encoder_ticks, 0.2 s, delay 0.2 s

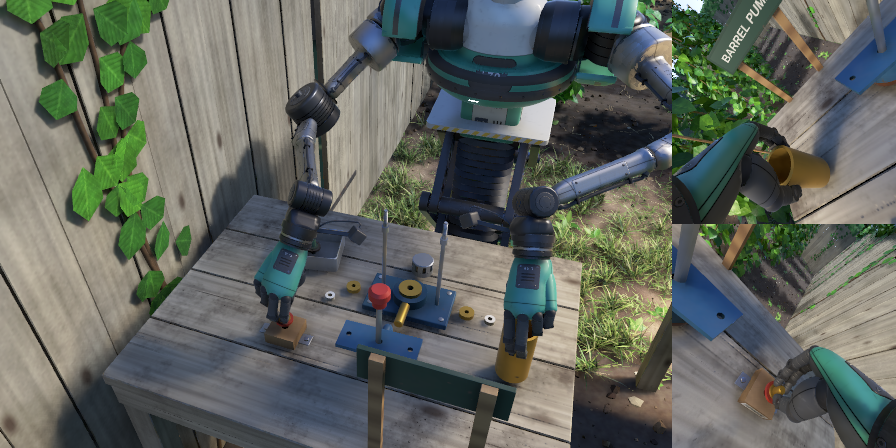R joints 56 33 -50 72 28 -64 28, 658 -257 63, 0 -20 -98, 100 1 -1, 6, tips 15 34 124, 24 56 125, 6 53 125, -10 41 58, -21 40 53. L joints 87 36 -97 88 -134 67 -119, 608 156 106, -1 19 -98, -100 0 1, 49, tips 16 -13 124, 24 -78 126, 7 -77 125, -11 -43 56, -22 -41 51. Torso joints 272. Base. Camera 1278 115 833, -72 -30 -62, -36 93 -3
2684,2419,1474,2862,2366,1318,2361,6,15,34,124,24,56,125,6,53,125,-10,41,58,-21,40,53,3040,2462,950,3051,521,2810,695,49,16,-13,124,24,-78,126,7,-77,125,-11,-43,56,-22,-41,51,272,0,0,2048

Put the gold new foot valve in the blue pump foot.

2690,2481,1505,3024,2396,1194,2384,0,16,46,121,23,49,123,6,51,124,-11,42,56,-21,41,52,3042,2464,951,3055,521,2813,695,34,19,-49,115,22,-60,122,6,-59,119,-11,-43,56,-21,-41,51,272,0,0,2048
